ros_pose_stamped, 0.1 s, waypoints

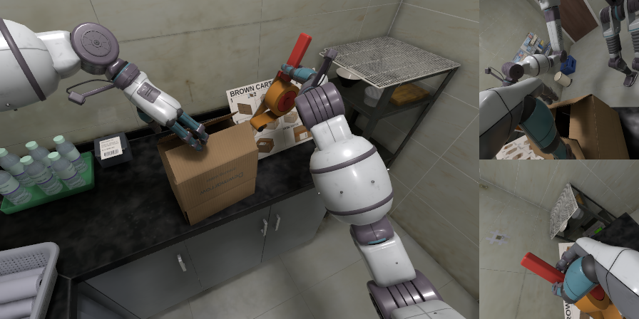R 843 -77 395, 80 60 -2, 54 -73 -41, 16, tips 22 40 153, 32 75 155, 6 77 154. L 618 220 304, 28 -13 -95, 38 93 -2, 119, tips 22 14 151, 30 -130 153, 6 -131 154. Base. Head 6 46. Camera 160 8 703, 69 7 -72, 10 -100 0
right_pose: {position: {x: 0.8433, y: -0.0769, z: 0.3950}, orientation: {x: -0.708, y: -0.079, z: -0.604, w: 0.357}}
right_gripper: {position: 0.0157}
right_thumb: {thumb_x: 0.0221, thumb_y: 0.0399, thumb_z: 0.1525}
right_index: {index_x: 0.0316, index_y: 0.0752, index_z: 0.1545}
right_middle: {middle_x: 0.0057, middle_y: 0.0767, middle_z: 0.1535}
left_pose: {position: {x: 0.6177, y: 0.2200, z: 0.3038}, orientation: {x: 0.188, y: 0.970, z: -0.040, w: 0.152}}
left_gripper: {position: 0.1190}
left_thumb: {thumb_x: 0.0215, thumb_y: 0.0140, thumb_z: 0.1514}
left_index: {index_x: 0.0296, index_y: -0.1298, index_z: 0.1533}
left_middle: {middle_x: 0.0060, middle_y: -0.1307, middle_z: 0.1541}
base: {forward: 0.0000, left: 0.0000, turn_left: 0.000}
head: {pan: 0.099, tilt: 0.799}

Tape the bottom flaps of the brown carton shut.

right_pose: {position: {x: 0.8433, y: -0.0768, z: 0.3958}, orientation: {x: -0.708, y: -0.078, z: -0.604, w: 0.358}}
right_gripper: {position: 0.0011}
right_thumb: {thumb_x: 0.0264, thumb_y: 0.0698, thumb_z: 0.1412}
right_index: {index_x: 0.0295, index_y: 0.0515, index_z: 0.1447}
right_middle: {middle_x: 0.0064, middle_y: 0.0662, middle_z: 0.1491}
left_pose: {position: {x: 0.6176, y: 0.2200, z: 0.2889}, orientation: {x: 0.185, y: 0.970, z: -0.039, w: 0.152}}
left_thumb: {thumb_x: 0.0214, thumb_y: 0.0148, thumb_z: 0.1515}
left_index: {index_x: 0.0305, index_y: -0.1306, index_z: 0.1531}
left_middle: {middle_x: 0.0059, middle_y: -0.1314, middle_z: 0.1543}
base: {forward: 0.0000, left: 0.0001, turn_left: -0.001}
head: {pan: 0.114, tilt: 0.796}
